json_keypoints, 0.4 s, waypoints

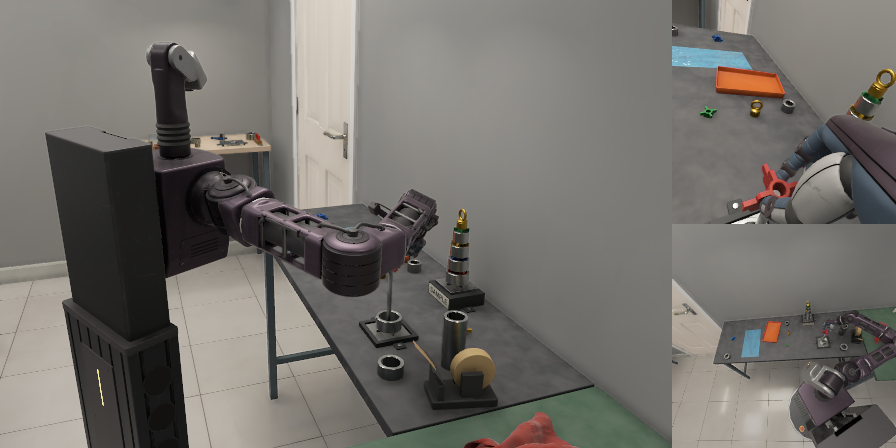R 372 -307 983, -11 38 -92, 96 29 0, 5, tips 13 26 104, 13 51 106, 5 38 54, -8 36 48, -19 34 44. Base. Camera -556 -993 1478, 69 64 -34, 68 -74 1
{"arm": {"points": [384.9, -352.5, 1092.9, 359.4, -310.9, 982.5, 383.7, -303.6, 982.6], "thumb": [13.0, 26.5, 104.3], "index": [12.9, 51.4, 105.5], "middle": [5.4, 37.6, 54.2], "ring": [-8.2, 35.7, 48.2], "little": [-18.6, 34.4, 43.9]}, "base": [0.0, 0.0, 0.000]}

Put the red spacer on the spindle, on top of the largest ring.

{"arm": {"points": [384.0, -352.4, 1014.7, 361.2, -310.0, 904.3, 380.3, -304.3, 904.3], "thumb": [13.5, 35.0, 102.3], "index": [13.9, 43.5, 103.1], "middle": [5.4, 37.7, 54.0], "ring": [-8.4, 35.1, 47.7], "little": [-17.9, 34.6, 43.6]}, "base": [0.0, -0.1, 0.000]}
